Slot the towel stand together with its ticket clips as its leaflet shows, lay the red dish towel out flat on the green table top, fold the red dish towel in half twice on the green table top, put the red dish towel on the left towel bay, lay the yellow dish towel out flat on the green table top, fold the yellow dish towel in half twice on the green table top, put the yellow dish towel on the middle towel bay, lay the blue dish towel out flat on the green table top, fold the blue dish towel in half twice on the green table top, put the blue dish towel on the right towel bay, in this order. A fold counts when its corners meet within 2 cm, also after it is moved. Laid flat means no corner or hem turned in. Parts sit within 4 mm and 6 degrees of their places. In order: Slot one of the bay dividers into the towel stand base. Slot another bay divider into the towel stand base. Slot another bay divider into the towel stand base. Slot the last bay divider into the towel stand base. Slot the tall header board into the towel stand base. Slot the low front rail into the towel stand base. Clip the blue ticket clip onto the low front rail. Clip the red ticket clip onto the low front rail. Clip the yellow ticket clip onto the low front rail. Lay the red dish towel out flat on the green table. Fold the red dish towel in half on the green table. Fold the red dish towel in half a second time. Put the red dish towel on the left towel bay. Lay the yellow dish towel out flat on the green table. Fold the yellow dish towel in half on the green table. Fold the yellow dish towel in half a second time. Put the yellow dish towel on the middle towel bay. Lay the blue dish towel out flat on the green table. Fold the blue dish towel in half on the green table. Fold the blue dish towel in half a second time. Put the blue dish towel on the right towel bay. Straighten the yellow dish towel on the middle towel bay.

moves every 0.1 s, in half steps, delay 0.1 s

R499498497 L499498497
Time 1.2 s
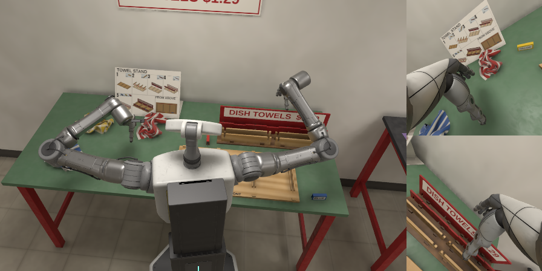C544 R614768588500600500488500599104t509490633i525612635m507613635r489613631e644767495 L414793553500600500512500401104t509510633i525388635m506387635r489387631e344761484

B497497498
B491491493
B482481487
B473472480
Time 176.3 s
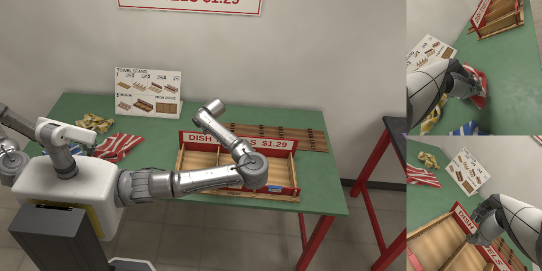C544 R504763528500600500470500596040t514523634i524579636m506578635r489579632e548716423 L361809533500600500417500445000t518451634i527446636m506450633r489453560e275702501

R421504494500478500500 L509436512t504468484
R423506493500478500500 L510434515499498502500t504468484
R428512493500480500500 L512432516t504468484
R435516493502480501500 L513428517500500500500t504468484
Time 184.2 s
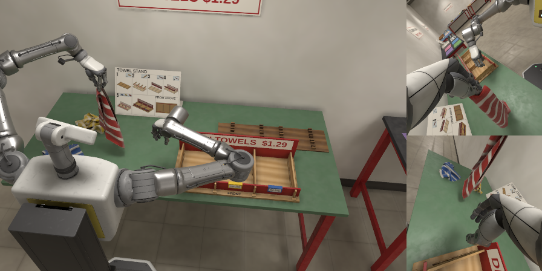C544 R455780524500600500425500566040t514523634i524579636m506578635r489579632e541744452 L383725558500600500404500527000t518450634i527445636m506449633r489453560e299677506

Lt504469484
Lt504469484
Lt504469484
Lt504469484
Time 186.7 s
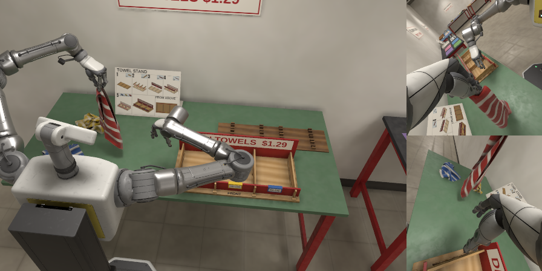C544 R455780524500600500425500566092t510498635i526607636m506604637r488544596e541744452 L383725558500600500404500527000t518450634i527445636m506449633r489453560e299677506

Rr501500492 Lt504469484
Rr500500496 Lt504469484
R496496500499502502500t500503501i500494501m500497500 Lt504469484
R492494502498504503500t501506501i500492500m500493500 L497498498500498500500t504469484
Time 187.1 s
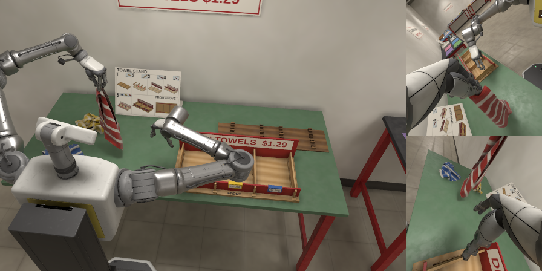C544 R455780524500600500425500566104t509490633i526611635m507613636r490542574e541744452 L383725558500600500404500527000t518450634i527445636m506449633r489453560e299677506

R485492505496508507500t501510501i500491500m500490500 L497498498500494500500t504469484
R476488509493512512500t502511500m500489500 L495498497502490501500t504469484
R469484514491516516500t502509500i500495499m500489500 L495498497502486501500t504469484
R465482517490518517500t501508500i500493500m500489500 L495498497500484500500t504469484
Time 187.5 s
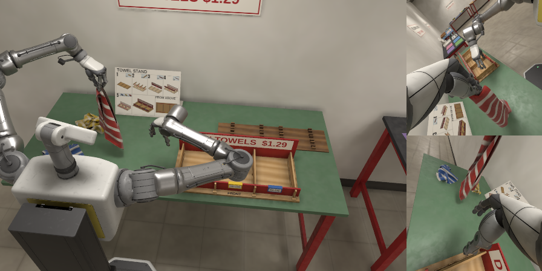C544 R452778526495600497429498570086t510500634i525601636m506603636r489543572e540745454 L383725558500600500403500523000t518450634i527445636m506449633r489453560e298676505

R464482519487520518500t501509500i500490500m500489500 L494498499500484500500t504469484
R462484518487520518500t502510500i500490500m500489500 L494498499500484500500t504469484
R462482518489520519500t501509500i500490500m500489500 L495498497501482498500t504470484
R464482519489520519500t501509500i500490500m500489500 L495498497501482498500t504470484
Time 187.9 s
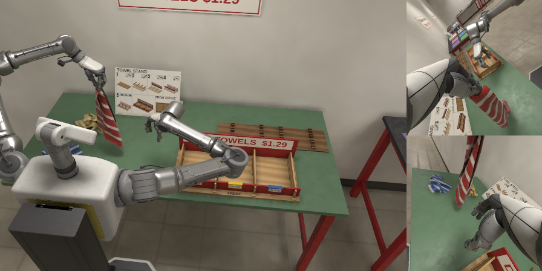C544 R444775530481598489440497580063t512511634i525590636m506589636r489543572e536749460 L382725558500600500401500511000t519450634i527445636m506450633r489453560e296674503

R465482517490520517500t502509500i500489500m500489500 L493496496500484500500t504470484
R465482517490520517500t502509500m500495500 L495498497500484500500t504470484e499486490
R462482518489520519500t501509500i500494500m500495500 L495500497500482500500t504470484
R463484516489520519500t501503500i500496500 L495498497500482500500t504470484
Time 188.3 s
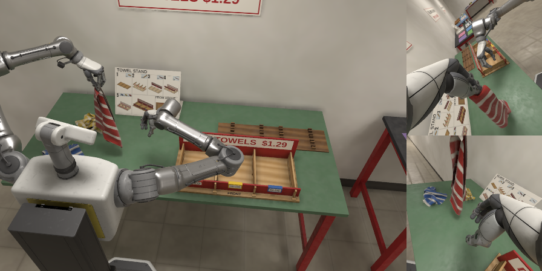C544 R437772533468594485451497587042t514520634i525579636m506577636r489543572e532752466 L381725558500600500400500500000t519449634i527445636m506450633r489453560e294672500

R463484516491520520500t501503500 L495496497502484501500t504470484
R461486517491520520500t500504499i500496499m500497499r500500499 L495498497502484501500t503471484
R459488516493518521500t500502500i500499500m501500500 L497498498500482500500t503471485
R456490516496518523500 L495498497500482500500t503471485
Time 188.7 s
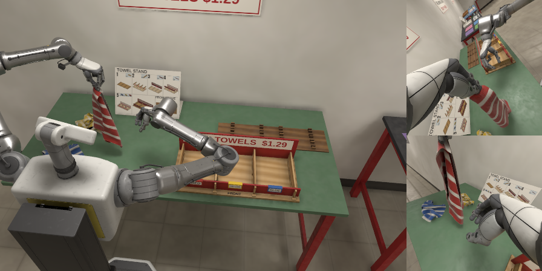C544 R427768538451585483467499594031t515527634i525574636m506573635r489543572e527757470 L380725558500600500401500486000t519448633i528444636m506452632r489453560e292669497

R454494515498518524500i500501500m500501500 L495498497501484498500t503471485
R453496514498518524500 L495498497501484498500t503471485
R451494513498516524500 L495498497502482501500t503471485
R450494515498516524500 L497498498502482501500t503471485e508482491
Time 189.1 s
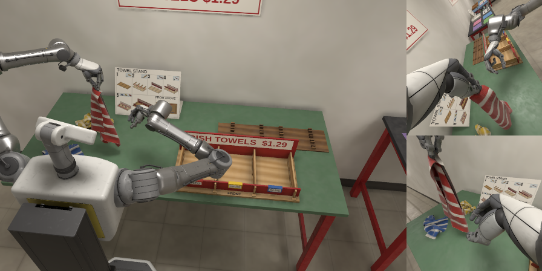C544 R417766542435575488480498598030t515528634i525573635m507573635r489543571e520766473 L380725558500600500404500473000t519448634i528444636m506452632r489453560e291667494

R453496514498518524500 L497498498500484500500t503471485
R453496514498518524500 L497498498500484500500t503471485
R453496514498516524500 L497498498500484500500t503472485
R455496514497516521500 L495496497502484501500t503472485
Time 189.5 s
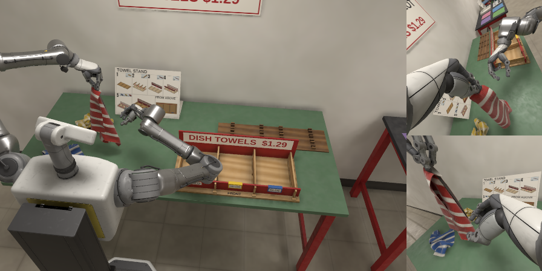C544 R407765545423564494491498600030t515528634i525573635m507573635r489543571e510778475 L379725558500600500407500462000t519448634i528444636m506452632r489453560e291663491

R466498508497514517500 L497498498502488501500t503472485
R476498505499508513500 L498498496500492500500t503472485
R487498502500504507500 L499498497500496500500t503472485
R496498500 Lt503472485
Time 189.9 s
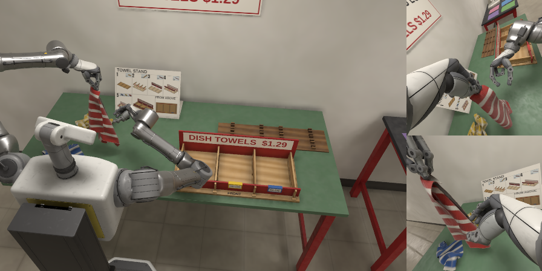C544 R398764548414551501501500600030t515528634i525574635m507573635r489543571e500787475 L378725558500600500412500453000t519448633i528444636m506452632r489453560e291661489

Lt503472485
Lt503472485
Lt503472485
Lt503472485
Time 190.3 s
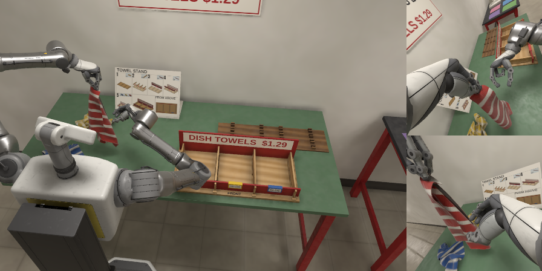C544 R397764548413550502502500600030t515528634i525574635m507573635r489543571e499788475 L378725558500600500412500452000t519448633i528444636m506452632r489453560e291661488

Lt503472485
Lt503472485
Lt503472485
Lt503472485
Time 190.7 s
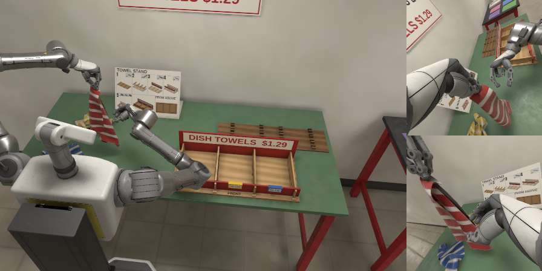C544 R397764548413550502502500600030t515528634i525574635m507573635r489543571e499788475 L378725558500600500412500452000t519448633i528444636m506452632r489453560e291661488

Lt503472485
L502498497t503472485
Lt503472485
L502498497t503472485
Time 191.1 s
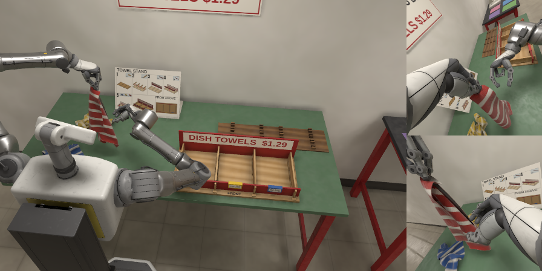C544 R397764548413550502502500600030t515528634i525574635m507573635r489543571e499788475 L378725558500600500412500452000t519448633i528444636m506452632r489453560e291661489

Lt503472485
Lt503472485
Lt503472485
Lt503472485
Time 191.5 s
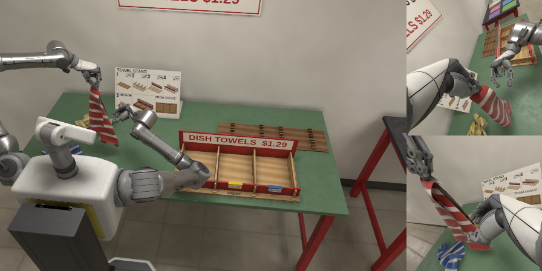C544 R397764548413550502502500600030t515528634i525574635m507573635r489543571e499788475 L378725558500600500412500452000t519448633i528444636m506452632r489453560e291661489

Lt503472485
Lt503472485
L499498497500498500500t503472485
L499498497500496500500t503472485
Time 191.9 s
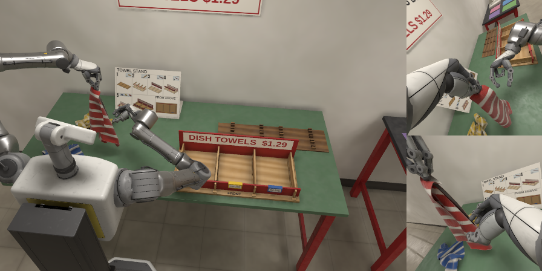C544 R397764548413550502502500600030t515528634i525574635m507573635r489543571e499788475 L378725558500600500412500452000t519448633i528444636m506452632r489453560e291661489

R498500499 L502498497500492500500t503472485
R495502501499500502500 L502498497500488500500t503472485e516484493
R494502503 L500498496500484500500t503472485
R493502505501500503500 L500498496500480500500t503472485
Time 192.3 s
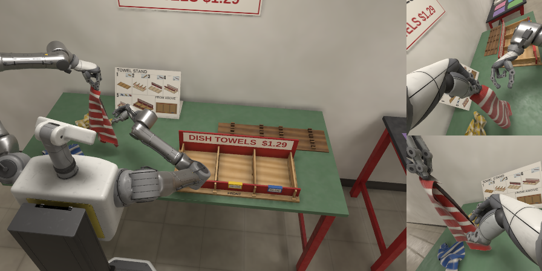C544 R396764549413550502502501600030t515528634i525574635m507573635r489543571e498789476 L378725558500600500416500446000t519448633i528444636m506452632r489453560e293659487

R490500506 L499498497500478500500t503472485
R490502506 L499498497502476501500t503472485
R491502504 L501498498502476501500t503472485
R491504504501502503500 L502498497500478500500t503472485
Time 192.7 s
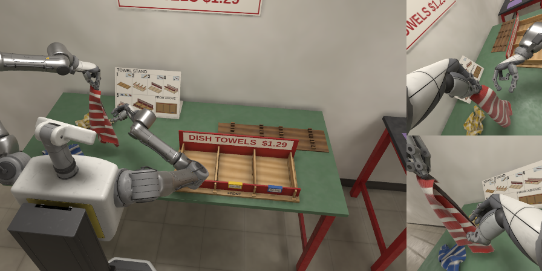C544 R394765551413549502502500600030t515528634i525574635m507573635r489543571e496789476 L378725558500600500426500433000t519447633i528444636m506452632r489453560e296653483

R491504504 L502498497500478500500t503472485e517484494
R490504506 L499498497500478500500t503472485e510494499
R490502506 L499500497500478500500t503472485e505500503
R491502504499500502500 L499500497502480501500t503472485e504500505
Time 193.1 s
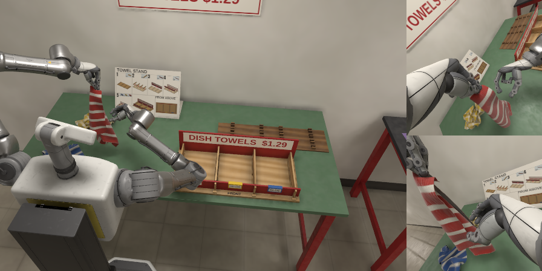C544 R392766552412548502503500600030t515528634i525574635m507573635r489543571e494791477 L378725558500600499438500421000t519447633i528444636m505453632r489453560e299650481

R494500503 L500498496502482501500t503472485
R496500502 L500498496500488500500t503472485e503504506
R498498499502500501500 L502498497500492500500t503472485
Lt503472485
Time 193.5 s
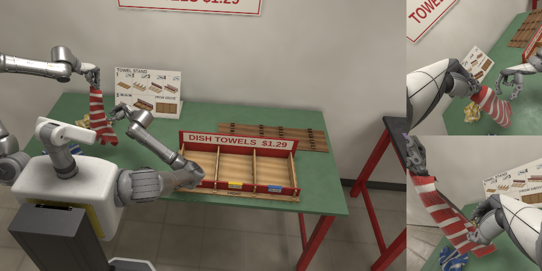C544 R391766553412547502503500600030t515528634i525574635m507573635r489543571e492791477 L378725558500600500448500415000t519447633i528444636m505453632r489453560e299649481

Lt503472485
Lt503472485
Lt503472485
Lt503472485
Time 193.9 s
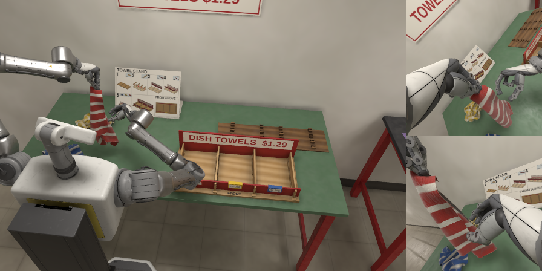C544 R391766553412547502503500600030t515528634i525574635m507573635r489543571e492791477 L378725558500600500449500414000t519447633i528444636m505453632r489453560e299649481

Lt503472485
Lt503472485
Lt503472485
Lt503472485
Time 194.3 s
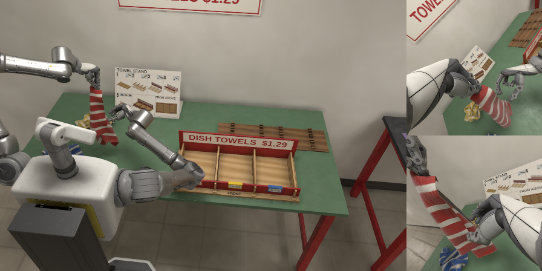C544 R391766553412547502503500600030t515528634i525574635m507573635r489543571e492791477 L378725558500600500449500414000t519447633i528444636m505453632r489453560e299649481

Lt503472485
Lt503472485
Lt503472485
Lt503472485
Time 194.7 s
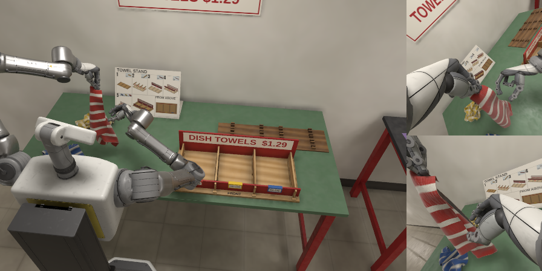C544 R391766553412547502503500600030t515528634i525574635m507573635r489543571e492791477 L378725558500600500449500414000t519447633i528444636m505453632r489453560e299649481

Lt503472485
Lt503472485
R497498498 Lt503472485
R495496497 Lt503472485
R490494497 Lt503472485
R487492495 Lt503472485
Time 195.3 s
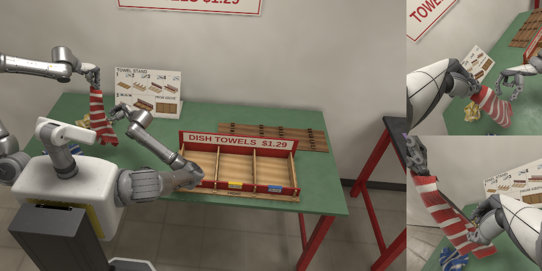C544 R390766553412547502503500600030t515528634i525574635m507573635r489543571e492791478 L378725558500600500449500414000t519447633i528444636m505453632r489453560e299649481

R484492496 Lt503472485
R482492495 Lt503472485
R482494492 Lt503472485
R483496490 Lt503472485
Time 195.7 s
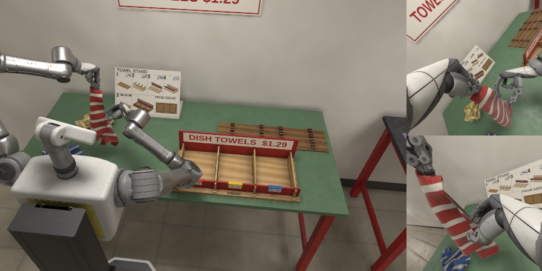C544 R387765553412547502503500600030t515528634i525574635m507573635r489543571e489791479 L378725558500600500449500414000t519447633i528444636m505453632r489453560e299649481

R483496490500498500500 Lt503472485
R482496487 Lt503472485
R484498488 Lt503472485
R485498489 Lt503472485
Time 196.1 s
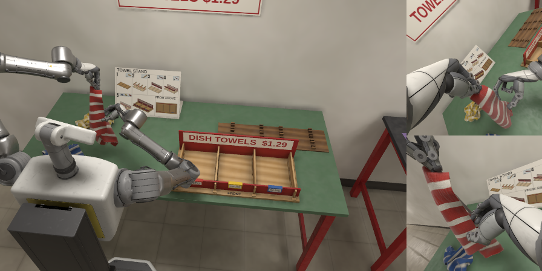C544 R384765551412547502502500600030t515528634i525574635m507573635r489543571e486792480 L378725558500600500449500414000t519447633i528444636m505453632r489453560e299649481

R491498492 Lt503472485
R494498494 Lt503472485
Lt503472485
Lt503472485
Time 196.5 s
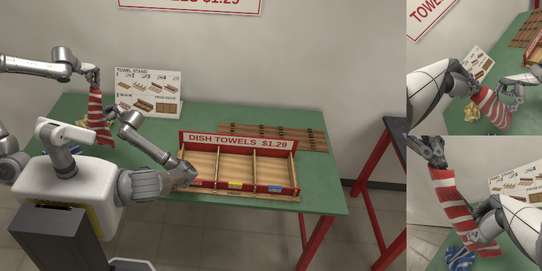C544 R381765550412547502502500600030t515528634i525574635m507573635r489543571e484793480 L378725558500600500449500414000t519447633i528444636m505453632r489453560e299649481

Lt503472485
Lt503472485
Lt503472485
Lt503472485
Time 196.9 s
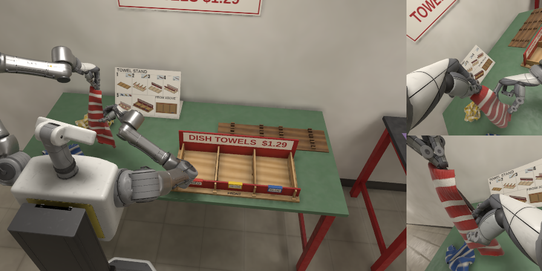C544 R381765550412547502502500600030t515528634i525574635m507573635r489543571e484793480 L378725558500600500449500414000t519447633i528444636m505453632r489453560e299649481

Lt503472485
Lt503472485
Lt503472485
Lt503472485
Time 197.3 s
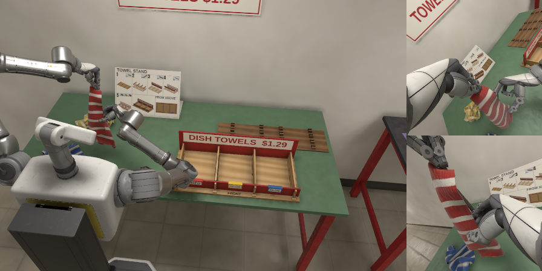C544 R381765550412547502502500600030t515528634i525574635m507573635r489543571e484793480 L378725558500600500449500414000t519447633i528444636m505453632r489453560e299649481

Lt503472485
Lt503472485
Lt503472485
R499500497 L500496496t503472485
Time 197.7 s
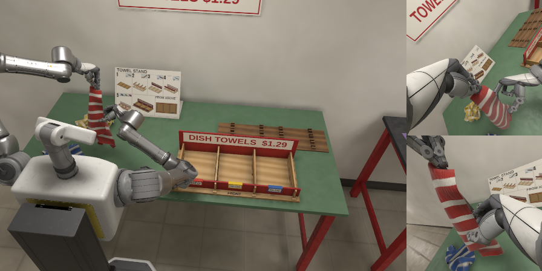C544 R381765550412547502502500600030t515528634i525574635m507573635r489543571e484793480 L378725558500600500449500414000t519447633i528444636m505453632r489453560e299649481

R500502496 L500494496t503472485
R499504495 L501488498t503472485
R499504495 L501484498t503472485
R499506495e503498499 L502480497t503472485
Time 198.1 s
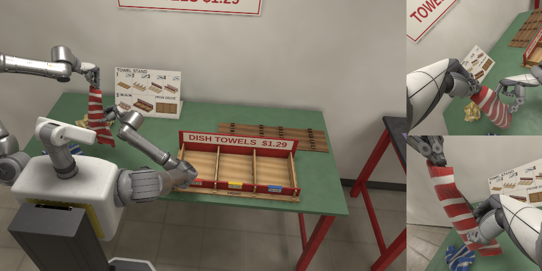C544 R380765549412547502502500600030t515528634i525574635m507573635r489543571e484793480 L378724558500600500449500414000t519447633i528444636m505453632r489453560e299649480

R497508494 L500478496t503472485
R499508495 L500478496t503472485
R500508493 L499478497t503472485
R498508492 L501478498t503472485
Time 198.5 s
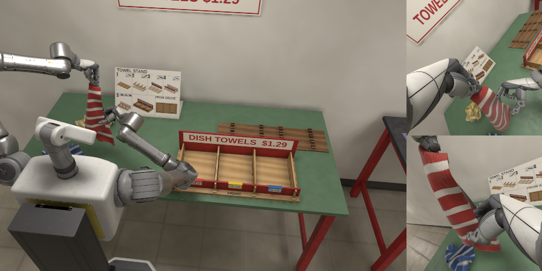C544 R380767549412547502502500600030t515528634i525574635m507573635r489543571e484794479 L378720558500600500449500414000t519447633i528444636m505453632r489453560e299649479

R497508494 L501478498500502500500t503472485
R497508494 L502478497t503472485
R497508494 L502480497t503472485
R499508495501502498500 L500480496t503472485
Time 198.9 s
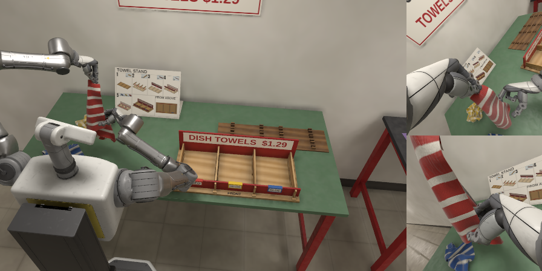C544 R379769548412547502502500600030t515528634i525574635m507573635r489543571e484796477 L378715558500600500448500415000t519447633i528444636m505453632r489453560e298649479

R499508495 L499478497t503472485
R498506492500500500500 L501478498t503472485
R497506494 L502482497t503472485
R499504495 L502488497t503472485
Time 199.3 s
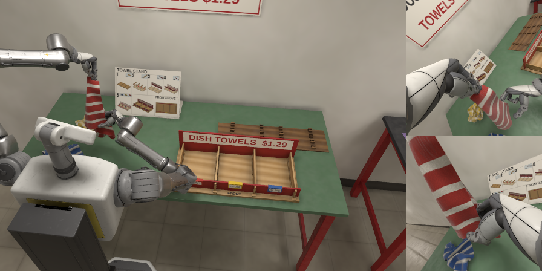C544 R379771547412547502503500600030t515528634i525574635m507573635r489543571e483797476 L378711558500600500448500415000t519447633i528444636m505453632r489453560e298648478

R500502496 L501490498t503472485
Lt503472485
Lt503472485
R501498498 Lt503472485
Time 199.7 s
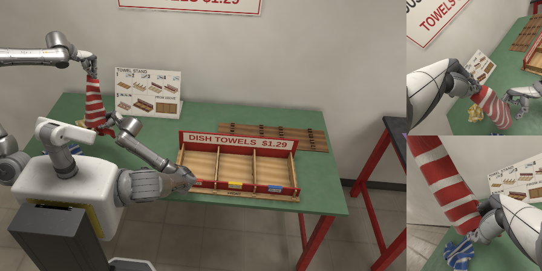C544 R378772546412547502503500600030t515528634i525574635m507573635r489543571e483798475 L378709558500600500448500415000t519447633i528444636m505453632r489453560e298648478

Lt503472485
Lt503472485
Lt503472485
Lt503472485
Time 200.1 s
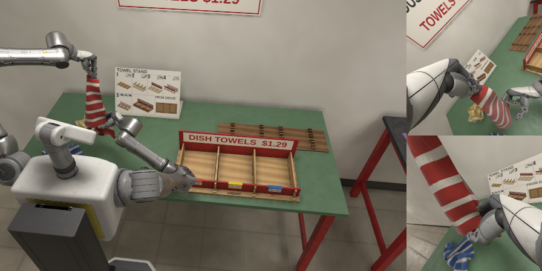C544 R378772546412547502503500600030t515528634i525574635m507573635r489543571e483798475 L378709558500600500448500415000t519447633i528444636m505453632r489453560e298648478

Lt503472485
Lt503472485
Lt503472485
Lt503472485
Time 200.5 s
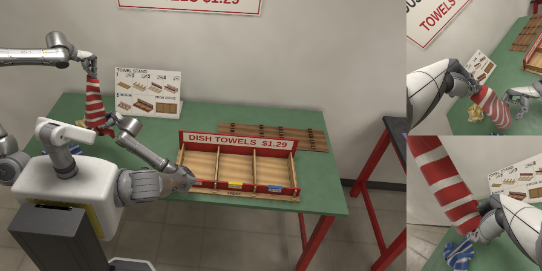C544 R378772546412547502503500600030t515528634i525574635m507573635r489543571e483798475 L378710558500600500448500415000t519447633i528444636m505453632r489453560e298648478

Lt503472485
Lt503472485
Rt501504500i500497500m500497500 Lt503472485
Rt501506500i500495500m500495500 Lt503472485
Lt503472485
Rt501505500i500495500m500495500 Lt503472485
Rt501504500i500495500m500495500 Lt503472485
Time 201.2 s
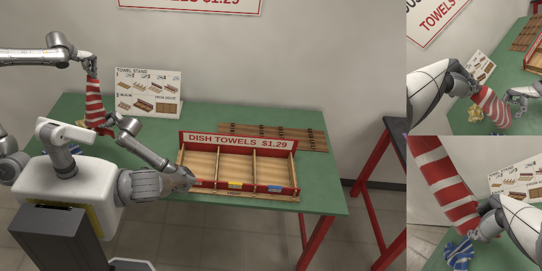C544 R378772546412547502503500600020t516533634i525569635m507569635r489543571e483798475 L378710558500600500448500415000t519447633i528444636m505453632r489453560e298648478

Rt501504500i500495500m500495500 Lt503472485
Rt501504500i500495500m500495500 Lt503472485
Rt501504500i500495500m500495500 Lt503472485
Rt501504500i500495500m500495500 Lt503472485
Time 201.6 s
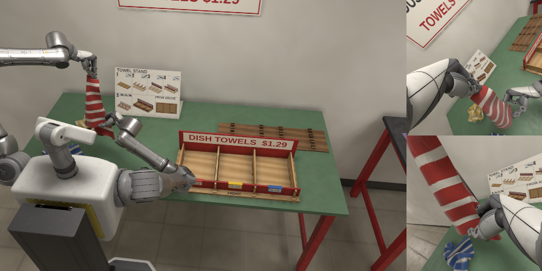C544 R378772546412547502503500600009t516538634i526563635m507563635r489543571e483798475 L378710558500600500448500415000t519447633i528444636m505453632r489453560e298648478

Rt501504500i500495500m500495500 Lt503472485
Rt501504500i500495500m500495500 Lt503472485
Rt501504500i500494500m500495500 Lt503472485
Rt501504500i500494499m500495500 Lt503472485
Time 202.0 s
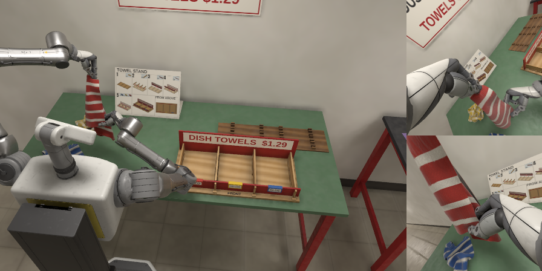C544 R378772546412547502503500600000t517542634i526557636m507557635r489543571e483798475 L378710558500600500448500415000t519447633i528444636m505453632r489453560e298648478

Rt501505500i500494499m500495500 Lt503472485
Rt501506499m500495499 Lt503472485
Rt501509497i498495498m500495497 Lt503472485
Rt503522492i496489496m499488494r500501498 Lt503472485
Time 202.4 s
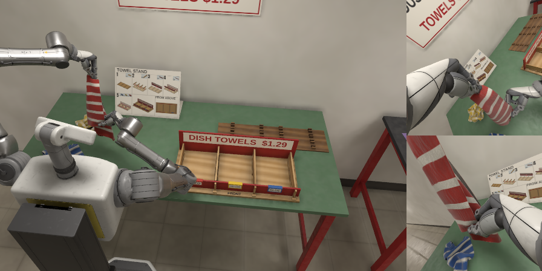C544 R378772546412547502503500600000t517542636i527553635m507555637r489543571e483798475 L378710558500600500448500415000t519447633i528444636m505453632r489453560e298648478

Rt504534485i494485493m498483490r500500497 Lt503472485
Rt505538482i494483492m497482489r500500497 Lt503472485
Rt505537482r500500497 Lt503472485
Rt505536482i492486493r500500497 Lt503472485
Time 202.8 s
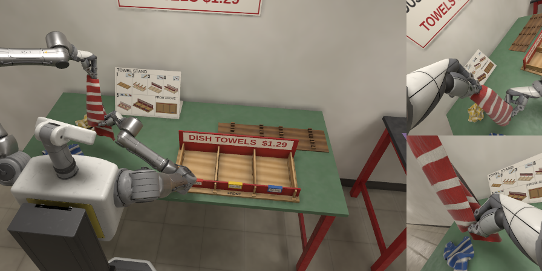C544 R378772546412547502503500600000t517544635i528552635m507554636r489543568e483798475 L378710558500600500448500415000t519447633i528444636m505453632r489453560e298648478

Rt504535483i493484493r500500497 Lt503472485
Rt504535483r500501497 Lt503472485
Rt504535483r500501497 Lt503472485
Rt504535483r500501497 Lt503472485
